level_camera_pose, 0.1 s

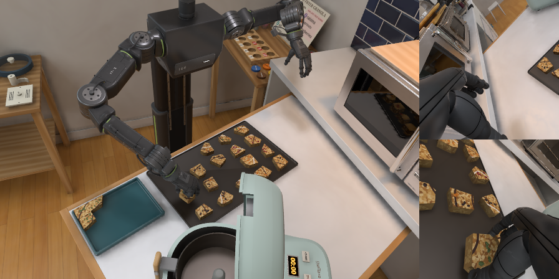R -30 941 668, 0 100 0, 99 0 -14, 34, tips 13 7 105, 13 70 106, 5 37 58, -8 34 51, -17 33 47. L 375 695 1109, -1 100 0, -53 0 85, 81, tips 13 10 103, 18 -89 104, 3 -90 105, -11 -90 102, -24 -88 86. Base. Camera 991, 3 71 71, 100 -5 0
R492735417500600500599500486034t500500500i500500500m500500500r500500500l500500500 L594674527499600500447500585081t500500500i500500500m500500500r500500500l500500500 B500500500

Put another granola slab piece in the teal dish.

R481732414500600500592500461019t500507500i500494500m500500498r499500499l500500498
